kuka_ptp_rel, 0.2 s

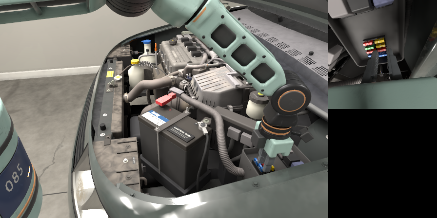R joints -16 81 -29 57 -141 -50 -16, 725 32 773, 0 1 -100, -2 -100 -1, 18. Torso joints 226. Camera 414 -361 1240, 11 84 -53, 99 -15 -2

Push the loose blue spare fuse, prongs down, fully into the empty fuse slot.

PTP_REL {A1 -0.25, A2 -0.96, A3 -0.12, A4 1.00, A5 0.01, A6 -0.05, A7 -0.27}
GRIP(13.3)
